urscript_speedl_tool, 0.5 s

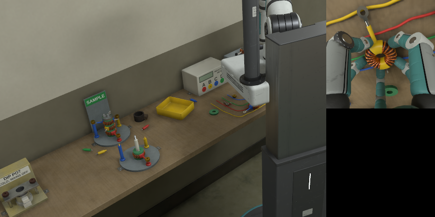R 398 1058 1831, 0 100 0, -81 0 59, 52, tips 0 -33 146, 32 -11 146, 20 28 146, -20 27 146, -32 -11 146. Base. Camera 1078, -7 51 86, 99 14 0

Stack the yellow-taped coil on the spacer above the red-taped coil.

speedl(in_tool([0.044, 0.017, -0.086, 0.00, 0.00, -0.11]), a=5)
rq_move(196)
set_thumb([0.000, 0.000, 0.000])
set_index([0.000, 0.000, 0.000])
set_middle([0.000, 0.000, 0.000])
set_ring([0.000, 0.000, 0.000])
set_little([0.000, 0.000, 0.000])
set_base([0.000, 0.000, 0.000])
